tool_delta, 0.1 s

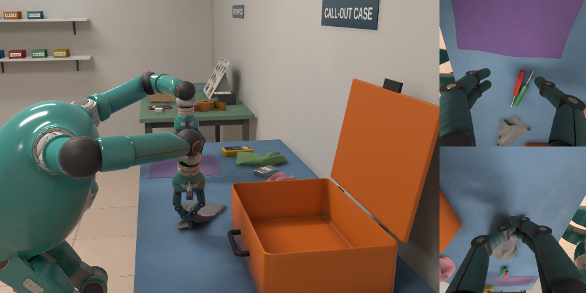R -92 558 1277, -3 97 25, -99 0 -14, 0, tips 0 -3 146, 12 1 147, -12 6 148. L -126 515 1744, 0 100 0, 99 0 15, 74, tips 0 46 145, 12 -45 147, -12 -45 147. Base. Camera 1419, 0 27 96, 100 1 0

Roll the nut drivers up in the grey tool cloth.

R509502510500500500501t500514493i500489495m500487494 L500500500500500500501t500500500i500500500m500500500
